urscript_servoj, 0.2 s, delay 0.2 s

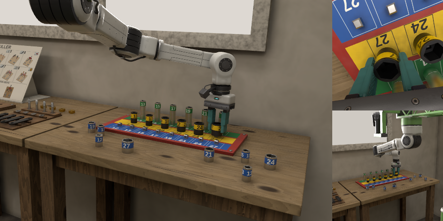R joints -15 75 95 73 -77 -81 -48, 827 -234 35, 0 0 -100, 19 98 0, 38. Torso joints 480. Base. Camera -248 -522 356, 88 40 -24, 42 -91 4
servoj([-0.2655, 1.3054, 1.6534, 1.2662, -1.3389, -1.4165, -0.8413])
rq_move(151)
set_torso([0.480])
set_base([0.000, 0.000, 0.0000])

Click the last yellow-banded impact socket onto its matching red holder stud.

servoj([-0.2611, 1.2885, 1.6580, 1.2491, -1.3268, -1.4038, -0.8320])
rq_move(177)
set_base([0.000, 0.000, 0.0003])
